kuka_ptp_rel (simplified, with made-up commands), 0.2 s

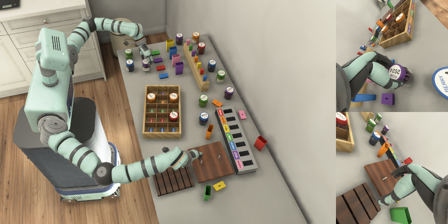R joints 78 64 -48 59 116 -78 0, 674 -357 983, 0 0 -100, 87 50 0, 72, tips 12 -3 105, 18 81 105, 3 82 105. L joints 37 83 -22 102 122 -72 -8, 500 345 927, 0 0 -100, -64 77 0, 39, tips 13 -12 105, 18 -64 105, 3 -62 105. Torso joints 199. Base. Camera 520 -878 2158, 5 56 -82, 100 -9 0

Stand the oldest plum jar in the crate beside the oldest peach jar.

R: GRIP(72.1)
L: PTP_REL {A1 2.97, A2 2.40, A3 0.57, A4 0.38, A5 3.56, A6 -2.78, A7 2.26}
L: GRIP(24.1)
